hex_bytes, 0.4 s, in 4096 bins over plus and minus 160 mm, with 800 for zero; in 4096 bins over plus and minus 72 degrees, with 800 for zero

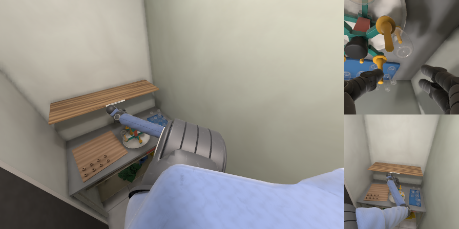R -429 736 879, 16 79 59, -80 -25 55, 70, tips 0 -47 176, 15 46 178, -15 45 178. Base. Head -77 38. Camera 1759, 0 62 78, 100 0 0

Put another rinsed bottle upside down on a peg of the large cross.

5225767326AE7F9A6189D800800800800800800800800800800800800800800
